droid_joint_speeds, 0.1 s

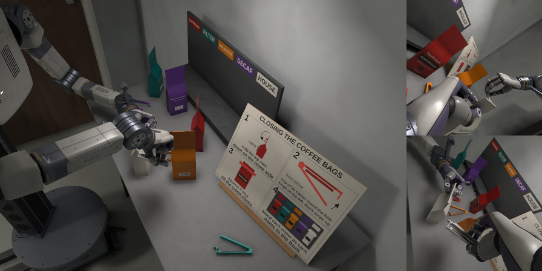R joints 92 44 -103 93 102 -46 -30, 589 -141 181, 9 -9 -99, 33 94 -5, 15, tips 15 30 125, 24 60 126, 6 58 126, -10 42 58, -21 41 53. L joints 6 21 -29 99 114 -22 2, 508 -8 151, 1 -100 9, -100 -2 0, 0, tips 17 -32 124, 17 -46 124, 6 -44 66, -10 -42 59, -22 -40 54. Torso joints 715. Base. Camera 745 -743 891, -2 71 -71, 100 4 1

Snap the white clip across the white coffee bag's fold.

[-0.11, -0.19, 0.36, -0.15, 0.57, -0.72, -1.31, 1.00, 0.000, 0.000, 0.000, 0.000, 0.000, 0.000, 0.000, 0.000, 0.000, 0.000, 0.000, 0.000, 0.000, 0.000, 0.000, 0.00, 0.00, 0.01, 0.00, 0.01, -0.01, -0.01, 0.99, 0.000, 0.000, 0.000, 0.000, 0.000, 0.000, 0.000, 0.000, 0.000, 0.000, 0.000, 0.000, 0.000, 0.000, 0.000, 0.000, 0.000, 0.000, 0.00]
